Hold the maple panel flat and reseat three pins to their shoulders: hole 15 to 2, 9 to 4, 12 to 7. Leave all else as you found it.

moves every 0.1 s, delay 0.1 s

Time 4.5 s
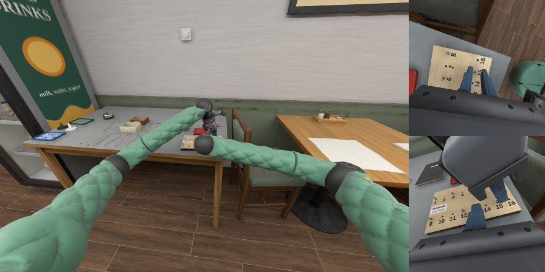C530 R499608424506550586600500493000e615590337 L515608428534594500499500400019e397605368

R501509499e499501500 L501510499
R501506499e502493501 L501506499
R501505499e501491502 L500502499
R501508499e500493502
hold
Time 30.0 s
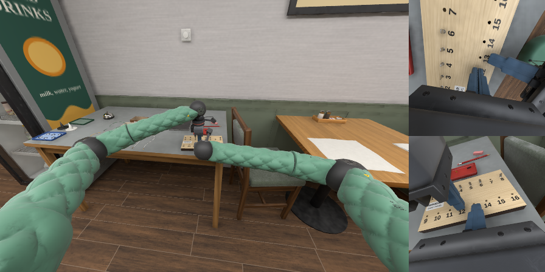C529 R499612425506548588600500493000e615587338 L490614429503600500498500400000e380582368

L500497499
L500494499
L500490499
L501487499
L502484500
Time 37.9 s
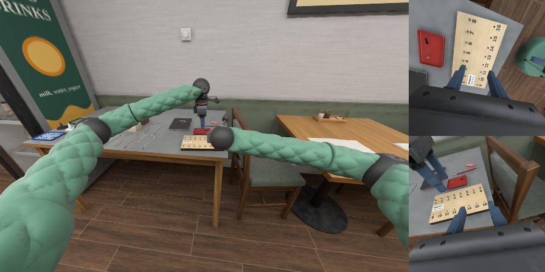C530 R515590408506550586600500493050e632575330 L494588436503600500498500400050e387563373

hold
hold
hold
hold
hold
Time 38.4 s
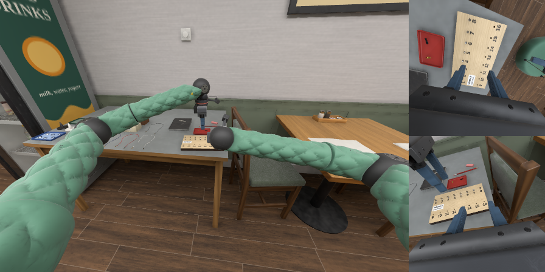C530 R515590408506550586600500493050e632575330 L494588436503600500498500400050e387563373

done
